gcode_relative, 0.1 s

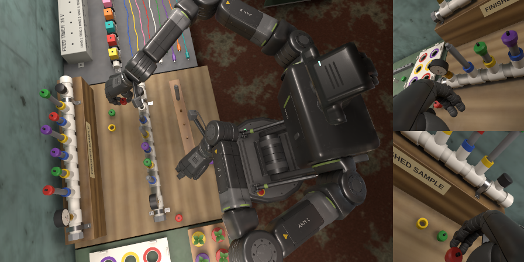R 651 -215 116, 0 1 -100, 99 -11 0, 18, tips 15 30 124, 23 63 125, 5 63 125, -10 41 58, -21 39 53. L 456 60 112, 0 0 -100, -86 -50 0, 40, tips 15 -19 124, 24 -74 125, 6 -75 126, -10 -40 66, -21 -39 59. Base. Camera 464 193 991, -6 -27 -96, -98 19 0

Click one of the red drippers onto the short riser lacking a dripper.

T1 G91 G1 X-10.8 Y14.7 Z8.4 A0.0 B-0.3 C1.3 S3.5
T1 M100 (ring) 0.1 0.7 -1.4
T1 M100 (little) -0.4 1.0 -0.7
T2 G91 G1 X0.0 Y0.0 Z0.0 A0.0 B0.0 C0.0 S40.3
